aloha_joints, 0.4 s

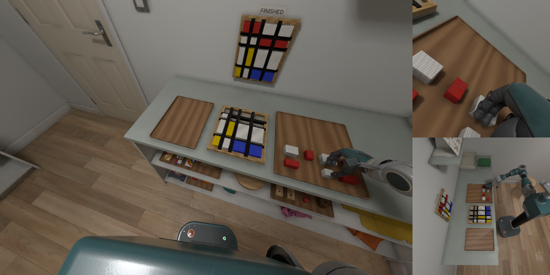R joints 103 109 -115 121 59 -49 34, 388 -445 63, 0 -1 -100, 98 -19 0, 33, tips 15 23 125, 24 71 125, 6 71 125, -10 40 66, -22 39 60. Torso joints 643. Base. Camera 123 3 554, 58 7 -81, 12 -99 0
[1.794, 1.898, -2.013, 2.117, 1.029, -0.849, 0.596, 0.34, 0.015, 0.023, 0.125, 0.024, 0.071, 0.125, 0.006, 0.071, 0.125, -0.010, 0.040, 0.066, -0.022, 0.039, 0.060, 0.643, 0.000, 0.000, 0.000]

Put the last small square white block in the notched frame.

[1.777, 1.909, -2.027, 2.089, 1.034, -0.807, 0.567, 0.34, 0.015, 0.023, 0.125, 0.024, 0.071, 0.125, 0.006, 0.071, 0.125, -0.010, 0.041, 0.066, -0.021, 0.039, 0.060, 0.643, 0.000, 0.000, 0.000]
